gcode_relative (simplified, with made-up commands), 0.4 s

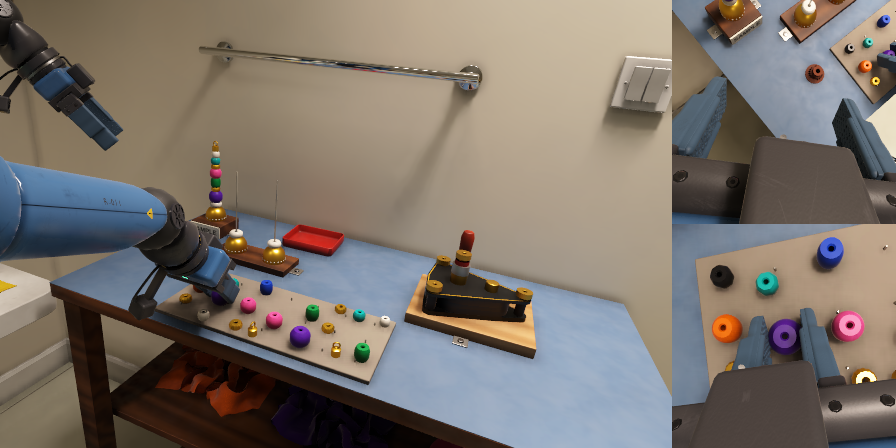R 423 -157 32, 64 4 -77, 5 -100 0, 28. L 464 120 239, 45 -45 -77, -70 -71 0, 94. Camera -67 -547 399, 86 35 -36, 41 -91 10

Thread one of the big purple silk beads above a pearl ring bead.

T1 G91 G1 X24.2 Y0.6 Z38.9 A0.0 B0.0 C0.0 S0.0
